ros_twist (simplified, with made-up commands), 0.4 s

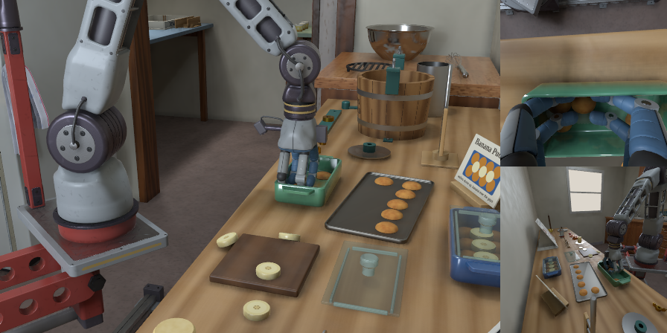R 624 -294 6, 1 0 -100, 84 55 0, 19, tips 19 -18 130, 18 17 131, -18 16 130, -18 -16 131. Base. Camera -67 -1044 422, 57 75 -34, 79 -61 -1

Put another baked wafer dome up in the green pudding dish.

twist: {linear: {x: 0.057, y: 0.038, z: 0.001}, angular: {x: 0.00, y: 0.00, z: 0.00}}
gripper: {position: 0.016}
thumb: {thumb_x: 0.000, thumb_y: 0.003, thumb_z: -0.002}
index: {index_x: 0.000, index_y: 0.000, index_z: 0.000}
middle: {middle_x: 0.000, middle_y: 0.000, middle_z: 0.000}
ring: {ring_x: 0.000, ring_y: 0.000, ring_z: 0.000}
cmd_vel: {linear: {x: 0.000, y: 0.000}, angular: {z: 0.000}}
